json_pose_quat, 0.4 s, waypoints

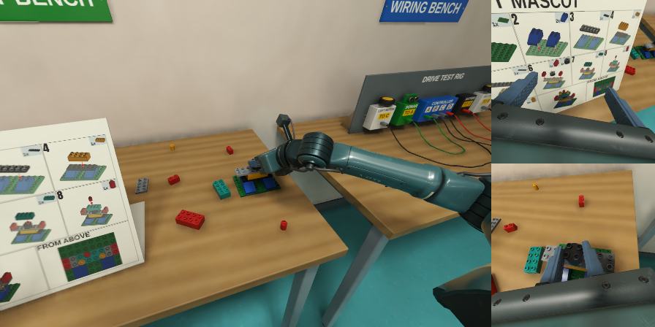R 570 -207 85, 77 29 -56, 35 -94 0, 30. L 373 355 208, 74 -34 -57, -42 -91 -1, 110. Base. Camera 114 -27 414, 79 -25 -57, -30 -95 0
{"right": {"position": [0.570, -0.207, 0.085], "rotation": [0.084, -0.869, -0.157, -0.461], "gripper": 0.030}, "left": {"position": [0.373, 0.355, 0.208], "rotation": [0.097, 0.866, -0.193, 0.451], "gripper": 0.110}, "base": [0.000, 0.000, 0.000]}

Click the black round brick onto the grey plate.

{"right": {"position": [0.571, -0.206, 0.079], "gripper": 0.000}}
